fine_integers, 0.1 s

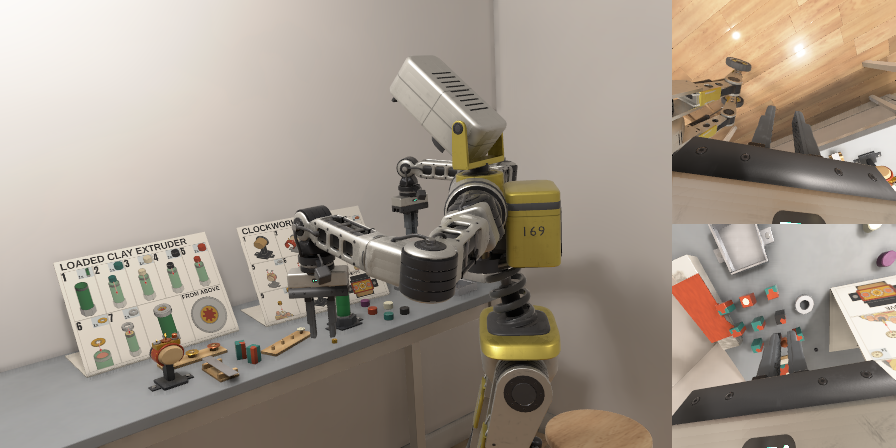R 258 -577 174, 0 -1 -100, 71 70 0, 11. L 341 331 193, 0 0 -100, 99 13 0, 25. Base. Camera 36 1510 645, 21 -96 -20, -98 -20 -8
25833,-57711,17404,12068,28936,-103,1092,34051,33063,19273,-20756,-23558,21,2523,0,0,0

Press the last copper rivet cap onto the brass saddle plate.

27482,-52722,17804,12065,28993,15,0,34059,33072,19282,-20762,-23559,38,2522,7,8,2
